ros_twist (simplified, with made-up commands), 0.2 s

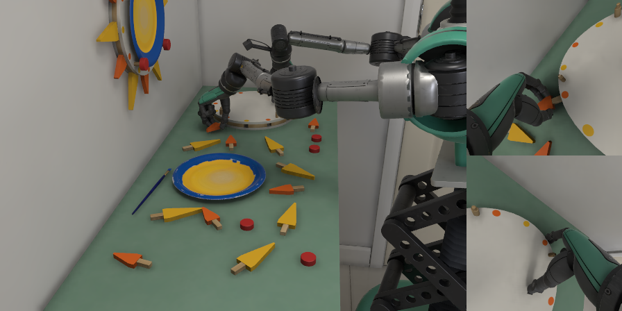R 605 -272 35, -4 19 -98, 21 -96 -19, 96, tips 16 -12 123, 23 106 124, 7 106 126, -10 40 66, -21 39 60. L 694 -17 23, 0 0 -100, -100 6 0, 24, tips 15 -27 124, 24 -66 125, 5 -66 125, -10 -43 56, -22 -42 51. Base. Camera 18 1131 603, 42 -78 -46, -89 -46 -3

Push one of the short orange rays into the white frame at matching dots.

right_twist: {linear: {x: 0.000, y: 0.000, z: 0.000}, angular: {x: 0.00, y: 0.00, z: 0.00}}
right_gripper: {position: 0.096}
right_thumb: {thumb_x: 0.000, thumb_y: 0.000, thumb_z: 0.000}
right_index: {index_x: 0.005, index_y: 0.002, index_z: -0.002}
right_middle: {middle_x: 0.000, middle_y: 0.000, middle_z: 0.000}
right_ring: {ring_x: 0.000, ring_y: 0.000, ring_z: 0.000}
right_little: {little_x: 0.000, little_y: 0.000, little_z: 0.000}
left_twist: {linear: {x: 0.000, y: 0.000, z: 0.000}, angular: {x: 0.00, y: 0.00, z: 0.00}}
left_gripper: {position: 0.009}
left_thumb: {thumb_x: 0.000, thumb_y: 0.000, thumb_z: 0.000}
left_index: {index_x: 0.000, index_y: 0.000, index_z: 0.000}
left_middle: {middle_x: 0.000, middle_y: 0.000, middle_z: 0.000}
left_ring: {ring_x: 0.000, ring_y: 0.000, ring_z: 0.000}
left_little: {little_x: 0.000, little_y: 0.000, little_z: 0.000}
cmd_vel: {linear: {x: 0.000, y: 0.000}, angular: {z: 0.00}}
